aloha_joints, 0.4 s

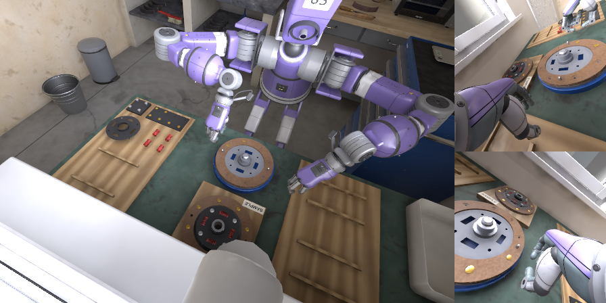R joints 134 57 -98 142 58 -86 92, 439 -151 64, -3 0 -100, 99 -10 -3, 10, tips 18 29 106, 18 65 108, 6 44 74, -10 40 66. L joints 142 65 -109 113 95 -48 1, 522 188 72, 0 0 -100, -69 72 0, 43, tips 14 -18 124, 23 -75 126, 6 -76 126, -10 -40 66. Torso joints 287. Base. Camera 960 51 730, -57 -17 -80, -39 92 7
[2.486, 1.131, -1.896, 1.977, 1.654, -0.831, 0.020, 0.44, 0.014, -0.018, 0.124, 0.023, -0.075, 0.126, 0.006, -0.076, 0.126, -0.010, -0.040, 0.066, 2.345, 1.000, -1.710, 2.473, 1.004, -1.507, 1.605, 0.10, 0.018, 0.029, 0.106, 0.018, 0.065, 0.108, 0.006, 0.044, 0.074, -0.010, 0.040, 0.066, 0.287, 0.000, 0.000, 0.000]

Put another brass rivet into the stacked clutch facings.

[2.486, 1.131, -1.897, 1.978, 1.652, -0.831, 0.022, 0.45, 0.014, -0.018, 0.124, 0.023, -0.076, 0.126, 0.006, -0.076, 0.126, -0.010, -0.040, 0.066, 2.358, 1.480, -1.727, 2.470, 1.074, -1.206, 1.027, 0.10, 0.018, 0.029, 0.106, 0.018, 0.064, 0.107, 0.006, 0.044, 0.074, -0.010, 0.040, 0.066, 0.288, 0.000, 0.000, 0.000]
